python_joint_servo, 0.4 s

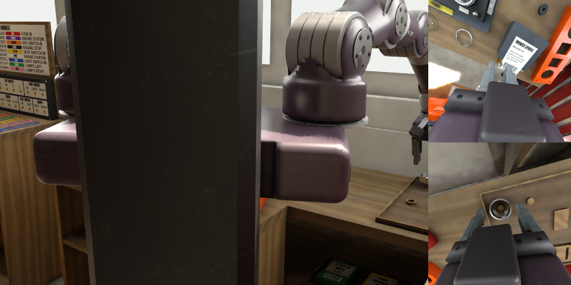R joints 29 76 12 37 0 39 -1, 600 -492 79, 24 -14 -96, -48 -88 1, 72. L joints 2 29 33 84 0 33 -12, 479 204 167, 1 0 -100, -16 -99 0, 24. Torso joints 851. Base. Camera -672 -167 470, 94 20 -27, 20 -98 -1
right.servo_j([0.511, 1.329, 0.208, 0.649, -0.002, 0.673, -0.011])
right.gripper.move(0.072)
left.servo_j([0.039, 0.512, 0.572, 1.469, 0.006, 0.574, -0.201])
left.gripper.move(0.024)
torso.move(0.851)
base.move(0.000, 0.000, 0.000)

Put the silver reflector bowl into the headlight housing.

right.servo_j([0.510, 1.418, 0.189, 0.594, -0.003, 0.655, -0.009])
left.gripper.move(0.022)
